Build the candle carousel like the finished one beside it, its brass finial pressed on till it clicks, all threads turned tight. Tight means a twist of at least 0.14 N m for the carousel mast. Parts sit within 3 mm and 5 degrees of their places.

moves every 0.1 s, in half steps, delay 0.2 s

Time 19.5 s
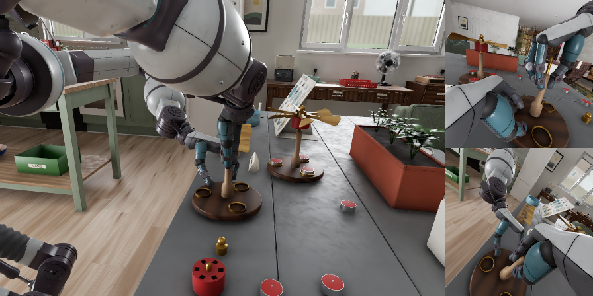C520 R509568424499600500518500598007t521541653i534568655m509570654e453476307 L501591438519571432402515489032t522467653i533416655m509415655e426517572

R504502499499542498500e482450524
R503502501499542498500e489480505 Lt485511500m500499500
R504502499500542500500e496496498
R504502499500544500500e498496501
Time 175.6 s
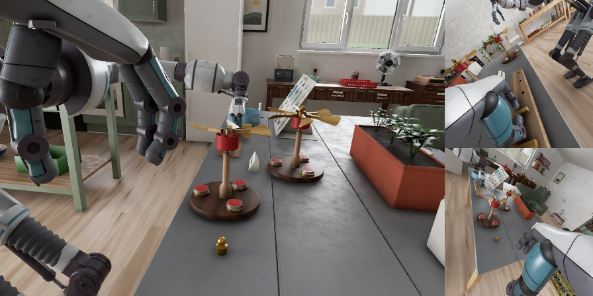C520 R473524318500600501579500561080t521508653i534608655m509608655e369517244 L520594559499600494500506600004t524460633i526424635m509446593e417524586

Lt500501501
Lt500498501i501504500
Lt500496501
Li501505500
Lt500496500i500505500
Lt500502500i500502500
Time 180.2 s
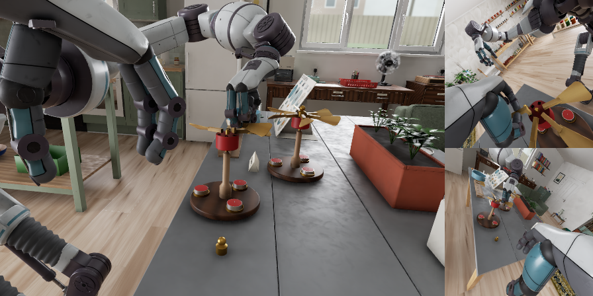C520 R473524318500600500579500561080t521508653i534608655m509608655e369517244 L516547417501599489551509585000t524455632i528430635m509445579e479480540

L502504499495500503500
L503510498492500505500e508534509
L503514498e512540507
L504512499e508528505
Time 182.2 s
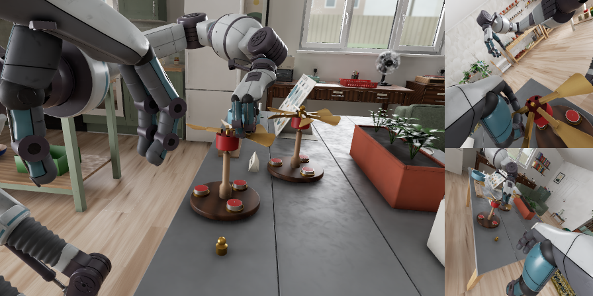C520 R474524318500600501579500561080t521508653i534608655m509608655e369517244 L518553418501599486535513593000t524456633i528428636m509445579e477487546

L502500525501436497500t500504500i500496500
L500500522502442499500
L498500518502448499500t500501500m500500501e445396481
L495500518502450499500
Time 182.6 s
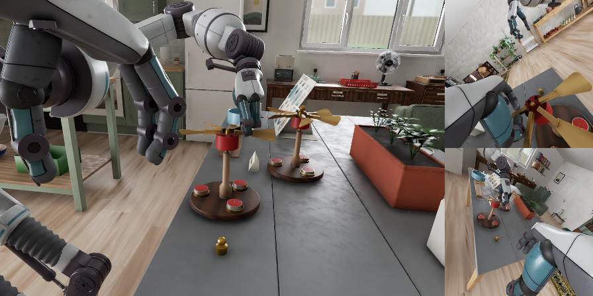C520 R473524318500600501579500561080t521508653i534608655m509608655e369517244 L520553424509599489486512598004t524459633i528425636m509445579e464477553

L495500518501454497500m500501502e442362437
L493498514501460497500e451382436
L494488513502472499500m500500502e462434467
L496466517m500500502e470498520
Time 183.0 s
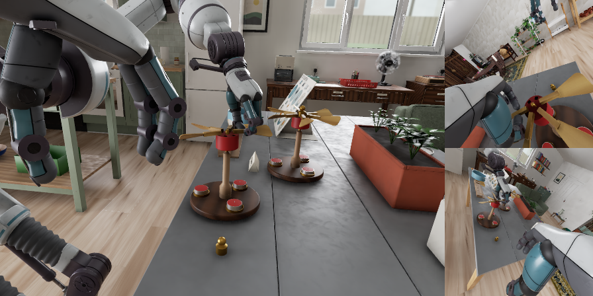C520 R474524318500600501579500561080t521508653i534608655m509608655e369517244 L519553427512599492457512590005t524460633i528424636m509445580e453455547

L503456541500498500500i499500500m500500505e464540562
L504466583501508502500m500500507e445560588
L504482617501512502500m500500507e431570595
L501490626501514504500m500500506e428588599
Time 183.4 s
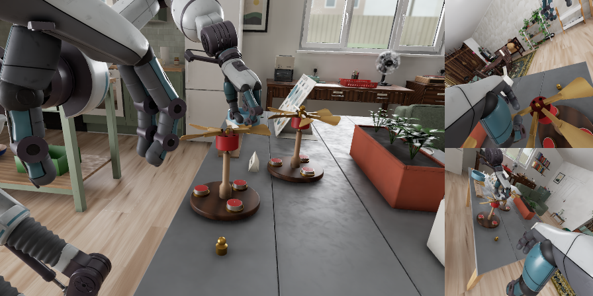C520 R474524318500600501579500561080t521508653i534608655m509608655e369517244 L519547434513599494447512584005t524460633i527424636m509446584e446450548

L503490625501514504500m500500505e435612597
L505492628502514503500e439630590
L505492633502514503500e443636578
L505492635502514503500e447628561
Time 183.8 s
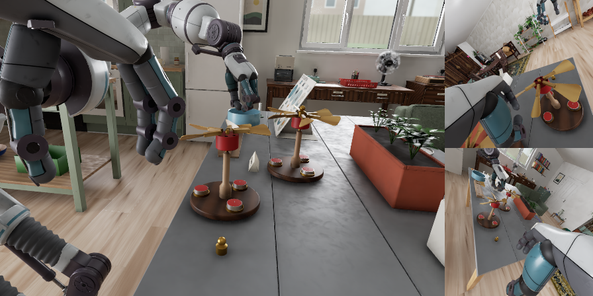C520 R473524318500600501579500561080t521508653i534608655m509608655e369517244 L519544458511599492455512589004t524460633i527424636m509446592e432468568

L503492636503514505500e455626548
L503496636503514505500e464622536
L505498635503514505500e478620524
L505502635503514505500
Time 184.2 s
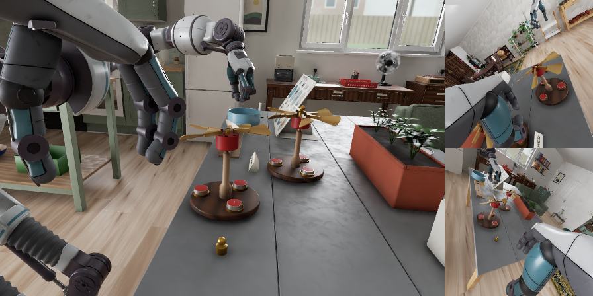C520 R473524318500600501579500561080t521508653i534608655m509608655e369517244 L520542485508599492464511593005t524460633i527424636m509446593e421497582

L505508635505512504500
L503524629505514504500e496584501
L503544622505514504500e496582498
L504564617505514504500e495568496
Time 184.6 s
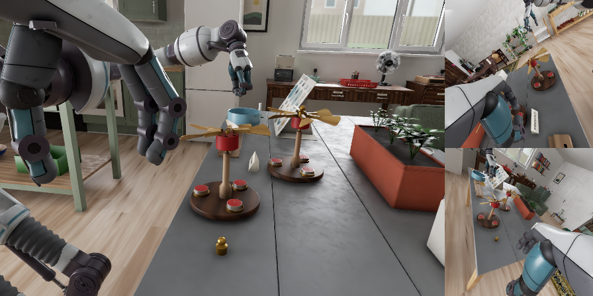C520 R474524318500600501579500561080t521508653i534608655m509608655e369517244 L520543509506599491471510595005t524460633i527424636m509446593e416521586

L505574614505512504500
L504582612505512504500
L504580609505514504500
L504580609505514504500
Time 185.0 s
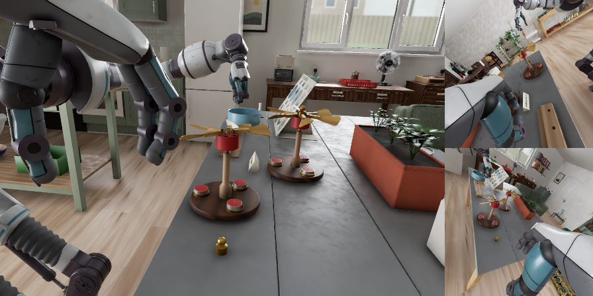C520 R474524318500600501579500561080t521508653i534608655m509608655e369517244 L521556535503600492481509598005t524460633i527424636m509446593e415538585

L504580609504514502500e501490502
L504582609504514502500
L504580605504512502500
L504576590504510502500
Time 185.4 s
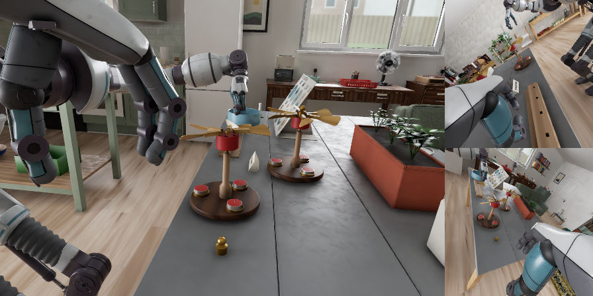C520 R474524318500600501579500561080t521508653i534608655m509608655e369517244 L522572556501600492491508599005t524460633i527424636m509446593e415541584

L504574576504508502500
L503552548506506501500
L500526522
L499504506
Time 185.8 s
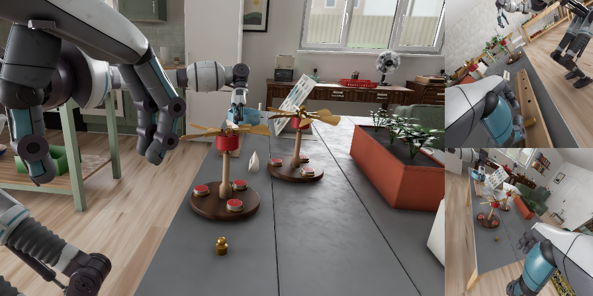C520 R473524318500600501579500561080t521508653i534608655m509608655e369517244 L522587574499600492498508600005t524460633i527424636m509446593e418538584

hold
hold
L501508502
L501516502
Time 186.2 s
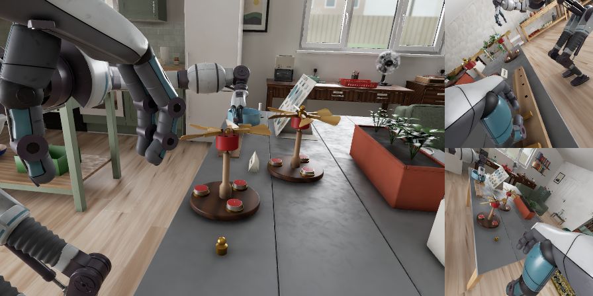C520 R473524318500600501579500561080t521508653i534608655m509608655e369517244 L522588575499600494499506600005t524460633i527424636m509446593e419540584

L500522500
L500524500
L500520500
L500516500
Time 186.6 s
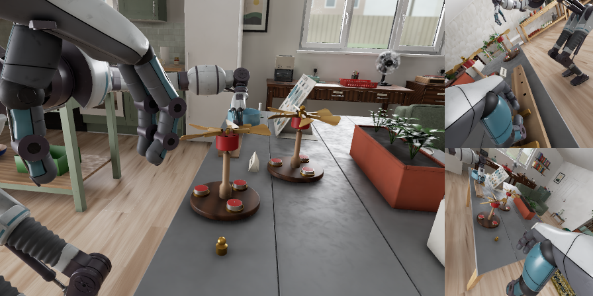C520 R474524318500600501579500561080t521508653i534608655m509608655e369518244 L522591575499600494499506600005t524460633i527424636m509446593e420541583

hold
Lt500500501
hold
Li499499500
hold
Lt500497501i500504500
Lt500496500
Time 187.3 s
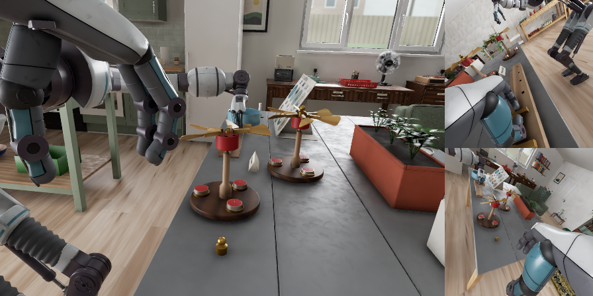C520 R473524318500600501579500561080t521508653i534608655m509608655e369517244 L522594575499600495499505600004t524459633i526424635m509446593e419542583

L502504499i501505500
Lt500496500i501505500
Lt500502500i500501500
Lt500498499i500503499m500500499
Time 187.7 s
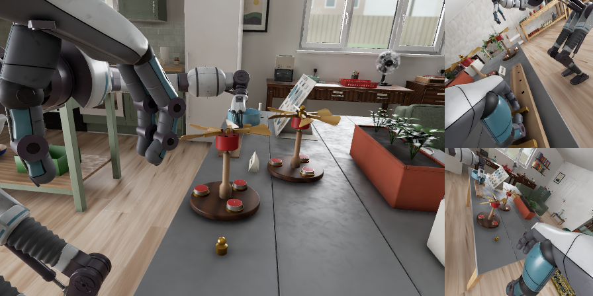C520 R473524318500600501579500561080t521508653i534608655m509608655e369517244 L522594575499600495499505600000t524456633i527428635m509446593e420542583

Lt501494496i501506496m500501496
Lt501491495i501508495
L500498500t501492496m500500496
L500488500t501491497i502509496m500500496
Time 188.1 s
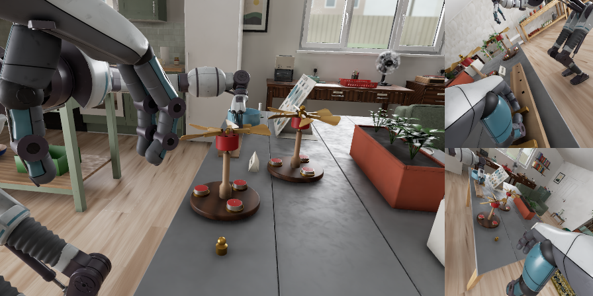C520 R473524318500600501579500561080t521508653i534608655m509608655e369518244 L522594575499600495499505600000t524456632i527430635m509446590e420542583

L500476500m500500496
L500466500m500500496
L500454488500502500500t501491496m500500496
L497440466500504500500
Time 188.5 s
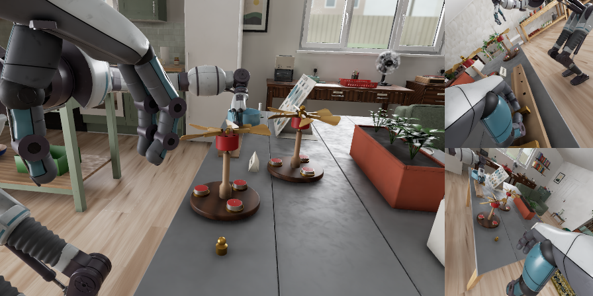C520 R474524318500600500579500561080t521508653i534608655m509608655e369518244 L522591575499600495499505600000t525455632i528430635m509446585e420542583

L496428438499506498500m500500496e493462507
L495424412499510498500e492462505
L494422396499512498500
L496424391499512498500m500498498
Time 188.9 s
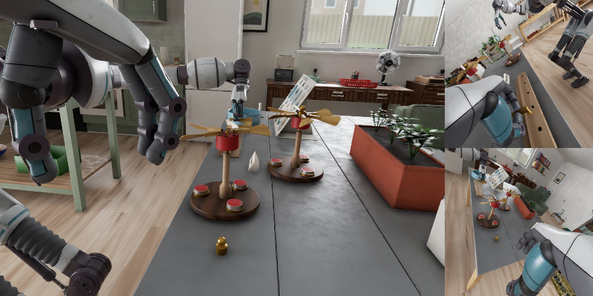C520 R474524318500600500579500561080t521508653i534608655m509608655e369517244 L522581569499600495501505600000t525455632i528430635m509446582e419537584

L495424393497510499500
L495424393496510498500
L494424392496512498500
L496424391497512499500
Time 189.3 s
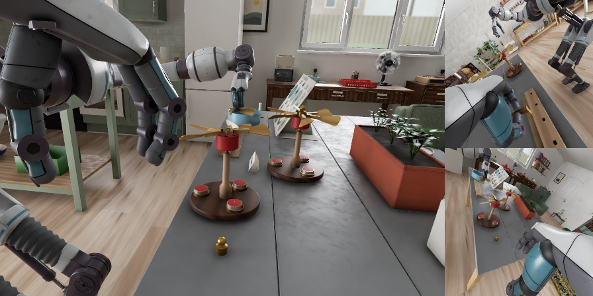C520 R473524318500600500579500561080t521508653i534608655m509608655e369517244 L521565548500600495509505599000t525455632i528430635m509444579e421534584

L497424392497512499500
L498426391497512499500
L496436388499512498500e574518466
L495456382499512498500e567508468
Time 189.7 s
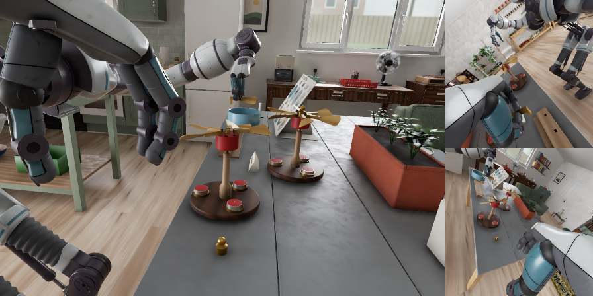C520 R473524318500600500579500561080t521508653i534608655m509608655e369517244 L520550526501600494517506598000t525455632i528430635m509444578e432543579

L494474377497512499500e569512462
L495492372497512499500e574530452
L499500370497512499500e578534444
L498502368497512499500e578534440
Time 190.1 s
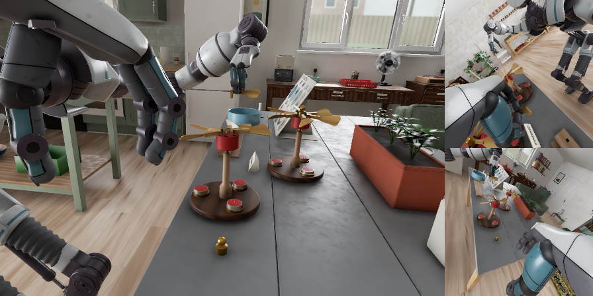C520 R473524318500600500579500561080t521508653i534608655m509608655e369517244 L519539499501600494526506596000t525455632i528430635m509444578e447546572

L496500369497512499500e577528435
L493500368497512499500e577524431
L493502368497512499500e576522427
L495502367497512499500e575520420
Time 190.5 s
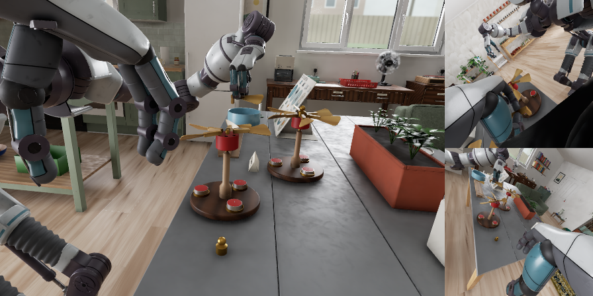C520 R474524318500600500579500561080t521508653i534608655m509608655e369517244 L518539472501600493534506594000t525455632i528430635m509444578e463552560

L496500369497512499500
L496498369496512498500
L496500369496512498500
L495500367497510499500
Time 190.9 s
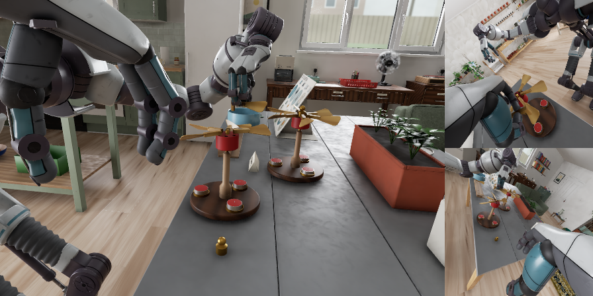C520 R474524318500600500579500561080t521508653i534608655m509608655e369517244 L517539446501600493542506590000t525455632i528430635m509444578e479555543

L496514383497510499500
L495540412497510499500
L499546451
L500530481497502499500
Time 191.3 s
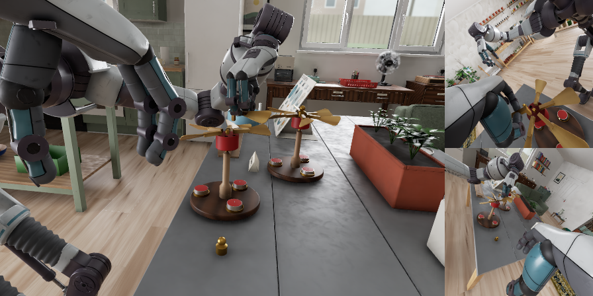C520 R474524318500600500579500561080t521508653i534608655m509608655e369517244 L516541420501600492549507587000t525455632i528430635m509444578e492557524

hold
L500500500499500498500
hold
hold
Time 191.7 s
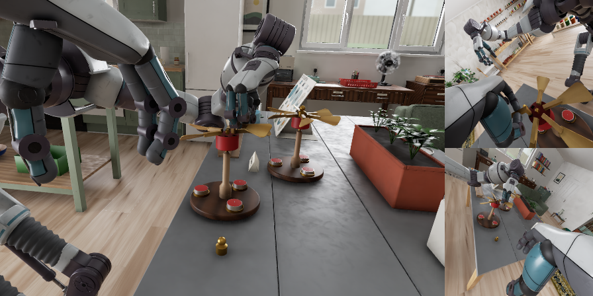C520 R474524318500600500579500561080t521508653i534608655m509608655e369517244 L516546416501600491551508586000t525455632i528430635m509444578e493561519

L504506502496500501500
L507510503492502503500e490512511
L504512502492502503500
L503510501
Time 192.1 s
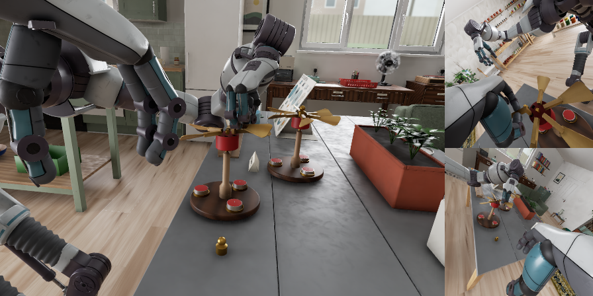C520 R473524318500600501579500561080t521508653i534608655m509608655e369517244 L516546416502599490551508586000t525455632i528430635m509444578e493562520

L500512500
L500514500
L500516500
L500514500
